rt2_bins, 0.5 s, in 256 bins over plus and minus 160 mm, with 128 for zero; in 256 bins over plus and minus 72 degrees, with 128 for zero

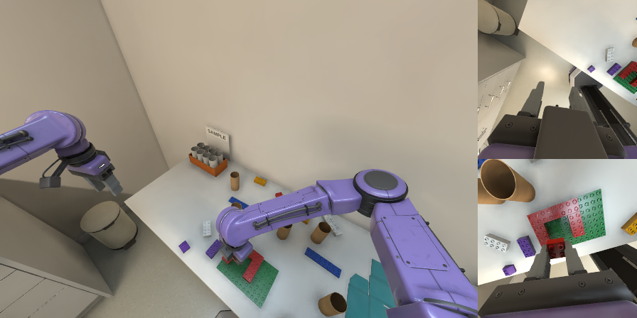R 324 1 109, -1 -1 -100, -72 -69 1, 30. L 459 387 307, 0 0 -100, -27 -96 0, 51. Base. Camera 134 -2 717, 73 -2 -68, -3 -100 0

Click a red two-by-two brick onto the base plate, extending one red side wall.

0 123 159 97 128 128 138 200 128 128 128 128 128 128 115 128 128 128
